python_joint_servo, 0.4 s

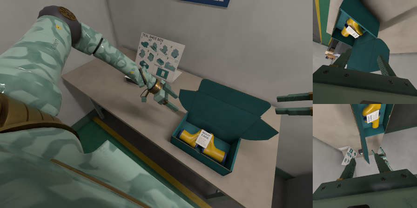R joints 79 38 -73 68 147 -85 -44, 567 -149 1143, 1 77 -64, -100 1 -1, 56. L joints 107 49 -146 101 15 15 63, 484 199 1004, 34 -67 -66, 87 50 -7, 78. Torso joints 439. Base. Head 35 50. Camera 99 45 1472, 53 37 -77, 57 -82 0
right.servo_j([1.383, 0.671, -1.268, 1.180, 2.562, -1.482, -0.776])
right.gripper.move(0.056)
left.servo_j([1.869, 0.849, -2.551, 1.769, 0.267, 0.254, 1.094])
left.gripper.move(0.078)
torso.move(0.439)
base.move(0.000, 0.000, 0.000)
head.move(0.611, 0.871)

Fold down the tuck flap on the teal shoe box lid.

right.servo_j([1.381, 0.669, -1.268, 1.174, 2.562, -1.483, -0.779])
left.servo_j([1.805, 0.859, -2.466, 1.431, -0.111, 0.797, 0.999])
torso.move(0.441)
